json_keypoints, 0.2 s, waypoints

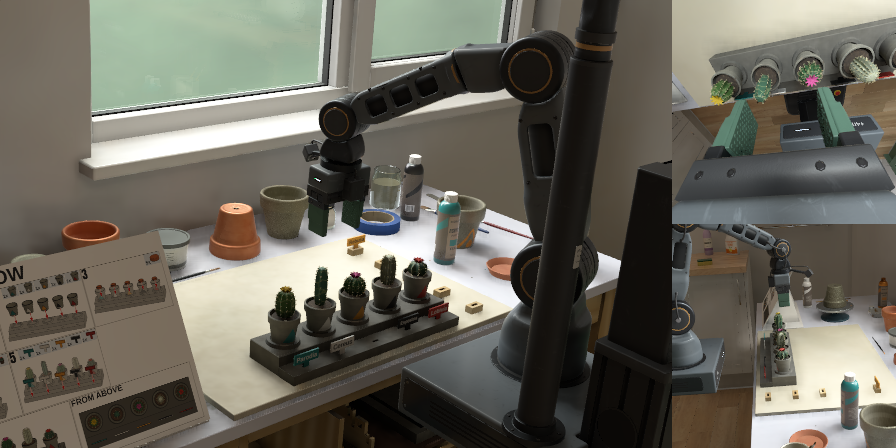R 422 138 233, 4 0 -100, 1 -100 0, 65. Base. Camera -789 1238 846, 69 -63 -35, -65 -75 7
{"arm": {"points": [416.8, 138.1, 352.7, 421.6, 180.7, 232.9, 422.6, 95.8, 232.8]}, "base": [0.0, 0.0, 0.000]}

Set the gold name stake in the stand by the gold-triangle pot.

{"arm": {"points": [450.7, 95.9, 351.6, 456.5, 138.0, 231.6, 457.6, 53.1, 231.9]}}
